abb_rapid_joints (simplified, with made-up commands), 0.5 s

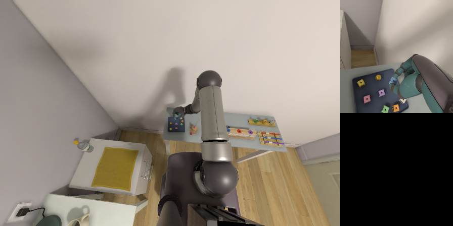R joints -5 76 -3 88 -84 -38 48, 519 152 94, -19 16 -97, 63 78 1, 3, tips 16 34 124, 17 60 125, 6 45 63, -10 43 56, -22 41 51. Torso joints 886. Base. Head 5 59. Camera 11 160 997, 52 5 -85, 9 -100 0
MoveAbsJ [-4.9,76.0,-2.7,88.1,-84.5,-38.0,48.5], v10, fine, tool0;
g_MoveTo 3.1;
Set_thumb [15.7,34.2,124.0];
Set_index [17.2,59.7,125.2];
Set_middle [6.3,44.9,62.8];
Set_ring [-10.3,42.6,56.0];
Set_little [-21.9,41.4,51.2];
Set_torso [886.4];
Set_base [0.0,0.0,0.0];
Set_head [5.1,58.6];

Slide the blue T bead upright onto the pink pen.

MoveAbsJ [-2.3,68.3,-13.6,87.5,-112.3,-58.2,51.2], v200, fine, tool0;
g_MoveTo 0.0;
Set_thumb [18.8,50.3,118.8];
Set_index [18.8,44.5,119.4];
Set_ring [-10.6,42.9,55.8];
Set_little [-21.4,41.3,51.2];
